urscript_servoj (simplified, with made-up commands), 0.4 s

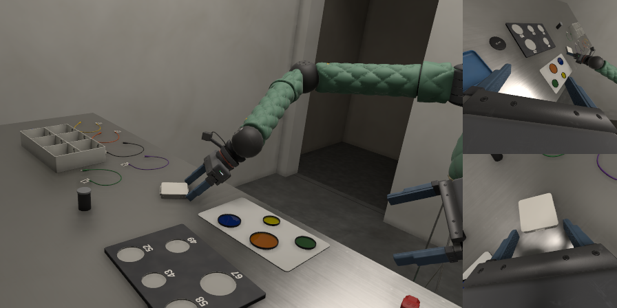R joints 84 32 -100 93 37 -60 -101, 961 -81 18, 72 2 -69, 3 -100 0, 90. L joints -9 66 21 132 -104 54 31, 640 431 210, 74 -44 -50, -25 -88 40, 110. Torso joints 586. Camera 1005 981 539, -13 -92 -36, -99 11 9
right: servoj([1.4723, 0.5618, -1.7470, 1.6296, 0.6530, -1.0501, -1.7646])
right: rq_move(47)
left: servoj([-0.1549, 1.1552, 0.3667, 2.3043, -1.8210, 0.9361, 0.5410])
left: rq_move(0)
set_torso([0.586])

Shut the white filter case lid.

right: servoj([1.5011, 0.5843, -1.7342, 1.6871, 0.6758, -1.0909, -1.7661])
left: servoj([-0.1559, 1.1545, 0.3682, 2.3048, -1.8210, 0.9366, 0.5407])
